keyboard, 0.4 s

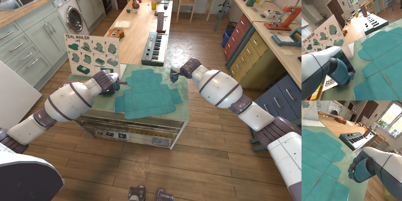R 165 628 621, -2 100 8, -17 -8 98, 0, tips 21 50 153, 30 65 155, 6 63 154. L -232 636 550, -1 100 9, 18 9 -98, 0, tips 18 -49 148, 27 -59 153, 6 -59 151. Base. Head 8 55. Camera 1502, 0 82 57, 100 0 0

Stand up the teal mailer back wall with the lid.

R> a1 f3 L> f1 z4 thumb -3 24 8 index 1 -17 8 middle 0 -9 5
